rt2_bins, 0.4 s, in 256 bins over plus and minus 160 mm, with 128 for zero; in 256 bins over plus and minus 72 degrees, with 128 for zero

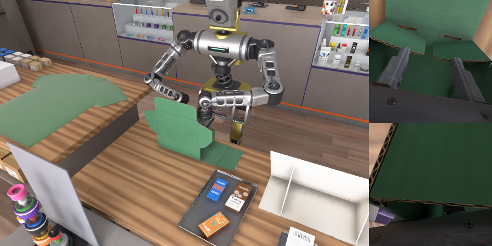R 454 -145 31, 52 -24 -82, 3 96 -26, 27. L 449 84 87, 1 -1 -100, 100 -2 1, 56. Base. Camera 1355 516 892, -70 -42 -58, -48 87 -4

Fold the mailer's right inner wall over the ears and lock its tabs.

0 128 129 123 128 128 128 203 128 128 128 128 128 128 122 128 128 128
